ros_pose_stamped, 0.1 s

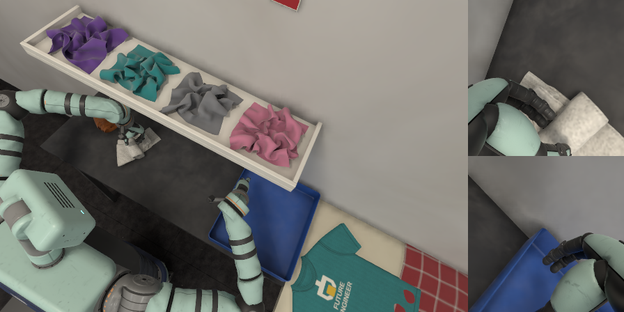R 556 -338 907, 9 1 -100, 100 0 9, 68, tips 12 -1 105, 18 79 105, 3 79 105. L 546 131 867, -42 22 -88, -78 40 47, 31, tips 13 -18 104, 18 -61 105, 4 -61 105. Base. Camera 238 -366 1776, 45 11 -89, 45 -88 12
right_pose: {position: {x: 0.5561, y: -0.3379, z: 0.9067}, orientation: {x: 0.708, y: 0.705, z: 0.034, w: 0.029}}
right_gripper: {position: 0.0678}
right_thumb: {thumb_x: 0.0122, thumb_y: -0.0010, thumb_z: 0.1046}
right_index: {index_x: 0.0178, index_y: 0.0793, index_z: 0.1054}
right_middle: {middle_x: 0.0031, middle_y: 0.0793, middle_z: 0.1053}
left_pose: {position: {x: 0.5459, y: 0.1313, z: 0.8672}, orientation: {x: 0.505, y: -0.828, z: -0.208, w: 0.127}}
left_gripper: {position: 0.0306}
left_thumb: {thumb_x: 0.0130, thumb_y: -0.0179, thumb_z: 0.1041}
left_index: {index_x: 0.0179, index_y: -0.0609, index_z: 0.1054}
left_middle: {middle_x: 0.0036, middle_y: -0.0614, middle_z: 0.1053}
base: {forward: 0.0000, left: 0.0000, turn_left: 0.000}

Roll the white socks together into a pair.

right_pose: {position: {x: 0.5561, y: -0.3380, z: 0.9066}, orientation: {x: 0.708, y: 0.705, z: 0.033, w: 0.030}}
right_thumb: {thumb_x: 0.0123, thumb_y: -0.0010, thumb_z: 0.1046}
right_index: {index_x: 0.0178, index_y: 0.0795, index_z: 0.1054}
right_middle: {middle_x: 0.0031, middle_y: 0.0796, middle_z: 0.1053}
left_pose: {position: {x: 0.5422, y: 0.1334, z: 0.8799}, orientation: {x: 0.509, y: -0.843, z: -0.150, w: 0.089}}
left_gripper: {position: 0.0415}
left_thumb: {thumb_x: 0.0130, thumb_y: -0.0099, thumb_z: 0.1041}
left_index: {index_x: 0.0179, index_y: -0.0689, index_z: 0.1054}
left_middle: {middle_x: 0.0036, middle_y: -0.0684, middle_z: 0.1053}
